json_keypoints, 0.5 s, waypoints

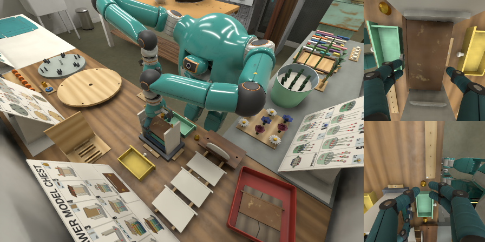R 324 -93 151, 0 1 -100, -100 -3 0, 17, tips 0 -18 146, 12 16 147, -12 17 146. L 442 47 106, -3 0 -100, 100 1 -3, 89, tips 0 54 145, 12 -53 147, -12 -52 146. Base. Camera 728 418 668, -50 -42 -76, -66 75 1
{"right": {"points": [324.3, -94.8, 271.2, 342.6, -92.5, 151.2, 305.7, -93.7, 151.2], "thumb": [0.0, -17.8, 146.0], "index": [11.5, 16.0, 146.6], "middle": [-11.5, 16.5, 146.3]}, "left": {"points": [444.9, 47.6, 226.0, 496.0, 47.8, 104.5, 387.0, 47.0, 107.6], "thumb": [0.0, 53.8, 145.3], "index": [11.5, -52.5, 146.5], "middle": [-11.5, -52.3, 146.5]}, "base": [0.0, 0.0, 0.000]}

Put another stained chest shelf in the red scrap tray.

{"right": {"points": [324.3, -94.8, 271.2, 342.7, -92.5, 151.2, 305.6, -93.7, 151.2], "thumb": [0.0, -18.4, 145.9], "index": [11.5, 16.1, 146.8], "middle": [-11.5, 16.6, 146.3]}, "left": {"points": [444.8, 47.6, 226.2, 489.2, 47.7, 105.0, 393.8, 47.0, 107.6], "thumb": [0.0, 48.5, 145.3], "index": [11.5, -43.1, 146.5], "middle": [-11.5, -42.9, 146.5]}}
